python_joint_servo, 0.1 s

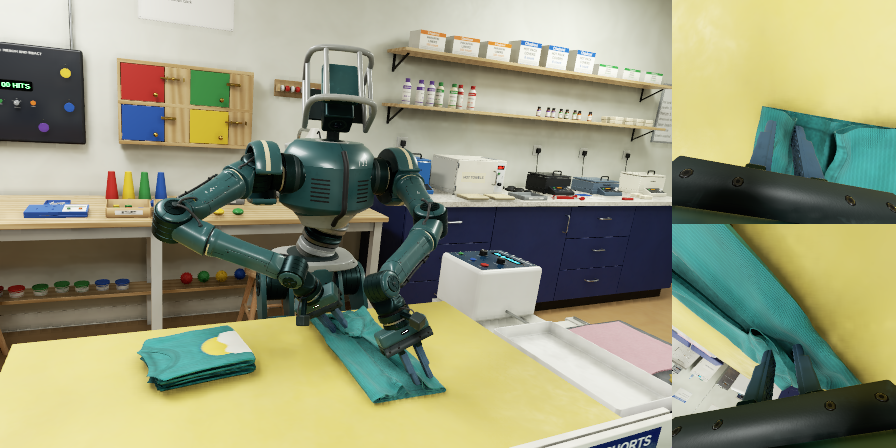R joints 66 52 -98 115 -85 41 -104, 337 -66 832, -11 65 -75, -46 -70 -54, 23. L joints 78 -9 -106 44 -119 81 -126, 598 22 831, 34 38 -86, -5 -90 -42, 21. Torso joints 396. Base. Camera 1376 -528 1368, -90 37 -23, 37 93 8
right.servo_j([1.150, 0.899, -1.705, 2.011, -1.482, 0.711, -1.809])
right.gripper.move(0.023)
left.servo_j([1.361, -0.154, -1.848, 0.773, -2.073, 1.411, -2.193])
left.gripper.move(0.021)
torso.move(0.396)
base.move(0.000, 0.000, 0.000)

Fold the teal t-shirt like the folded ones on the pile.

right.servo_j([1.212, 0.943, -1.694, 2.071, -1.492, 0.784, -1.771])
right.gripper.move(0.036)
left.servo_j([1.401, -0.122, -1.814, 0.845, -2.046, 1.430, -2.178])
left.gripper.move(0.035)
